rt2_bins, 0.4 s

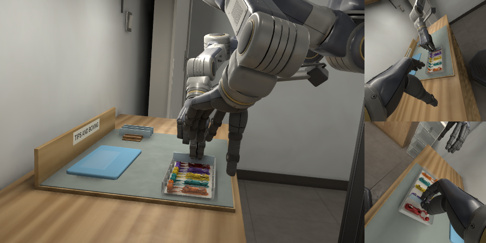R 396 135 57, 1 2 -100, 0 100 2, 0, tips 14 40 123, 23 53 125, 5 53 125, -10 43 56, -22 42 51. L 350 393 145, 8 -18 -98, -40 89 -20, 96, tips 15 12 123, 21 -106 124, 4 -106 125, -13 -107 122, -28 -104 102. Base. Camera 359 977 313, 9 -97 -21, -99 -11 8

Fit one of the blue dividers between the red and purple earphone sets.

0 128 126 128 142 128 128 255 128 128 128 128 128 128 128 128 128 128 128 128 128 128 128 128 128 128 128 128 128 0 128 128 128 128 128 128 128 128 128 128 128 128 128 128 128 128 128 128
